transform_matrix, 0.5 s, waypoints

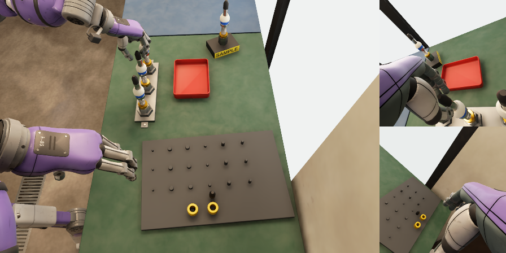R 417 -46 381, 0 0 -100, 100 0 0, 96, tips 15 -12 123, 21 106 124, 4 106 125, -13 107 122. L 486 404 191, -1 0 -100, -96 -29 1, 25, tips 15 -27 124, 24 -66 125, 7 -68 124, -10 -41 61. Base. Camera 558 -250 806, 6 51 -86, 98 -18 -4
right matrix: 0.000 1.000 0.002 0.417 1.000 0.000 0.001 -0.046 0.001 0.002 -1.000 0.381; gripper: 0.096; thumb: 0.015 -0.012 0.123; index: 0.021 0.106 0.124; middle: 0.004 0.106 0.125; ring: -0.013 0.107 0.122
left matrix: 0.293 -0.956 -0.006 0.486 -0.956 -0.293 -0.003 0.404 0.001 0.007 -1.000 0.191; gripper: 0.025; thumb: 0.015 -0.027 0.124; index: 0.024 -0.066 0.125; middle: 0.007 -0.068 0.124; ring: -0.010 -0.041 0.061
base: 0.000 0.000 0.000

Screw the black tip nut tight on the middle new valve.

right matrix: 0.000 1.000 0.002 0.417 1.000 0.000 0.002 -0.046 0.002 0.002 -1.000 0.381
left matrix: 0.975 -0.221 -0.001 0.489 -0.221 -0.975 -0.003 0.403 0.000 0.003 -1.000 0.191; gripper: 0.024; thumb: 0.016 -0.027 0.124; index: 0.024 -0.067 0.125; middle: 0.007 -0.067 0.125; ring: -0.010 -0.040 0.065
